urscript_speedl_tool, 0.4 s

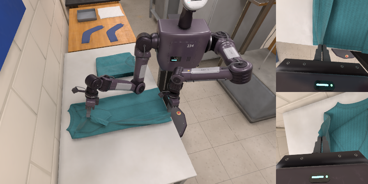R -291 810 518, -26 88 -39, -23 34 91, 3. L 197 911 615, -9 98 -19, -23 17 96, 2. Base. Camera 987, -1 76 65, 100 1 0

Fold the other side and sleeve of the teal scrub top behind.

speedl(in_tool([-0.005, -0.058, 0.019, 0.00, 0.00, 0.00]), a=5) # right
rq_move(246) # right
speedl(in_tool([-0.003, -0.061, 0.011, 0.00, 0.00, 0.00]), a=5) # left
rq_move(247) # left
set_base([-0.057, -0.015, 0.000])
